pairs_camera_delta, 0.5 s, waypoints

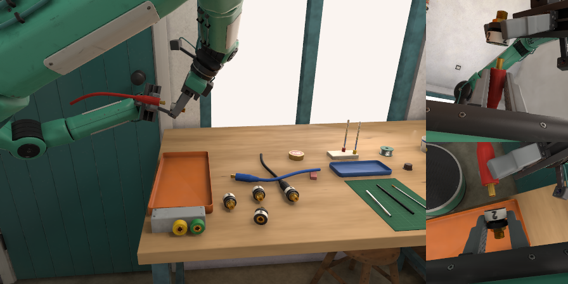R -97 -94 817, -54 68 49, 7 -55 83, 28. L -162 -112 819, 34 8 -94, 19 -98 -2, 21. Camera 1208, -1 -93 -36

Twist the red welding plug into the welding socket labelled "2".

R: position x=+1 y=+0 z=-1 grip=-28 | L: position x=+12 y=+11 z=+4 grip=-21
